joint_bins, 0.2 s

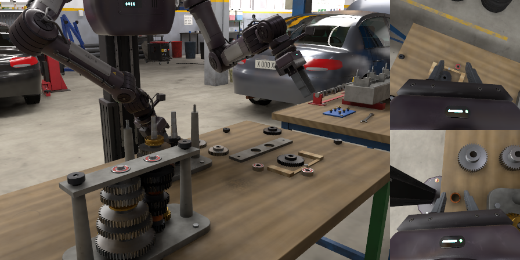R joints 56 31 -122 104 -21 -13 -145, 203 27 30, -19 53 -82, 94 34 0, 43. L joints 13 19 -11 103 11 -84 -150, 593 303 245, 50 27 -82, 47 -88 0, 53. Torso joints 858. Base. Camera 1292 -513 439, -82 50 -29, 53 85 -1

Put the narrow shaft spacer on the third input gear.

124 125 127 121 131 130 125 99 128 128 128 128 128 128 128 122 128 128 128 128
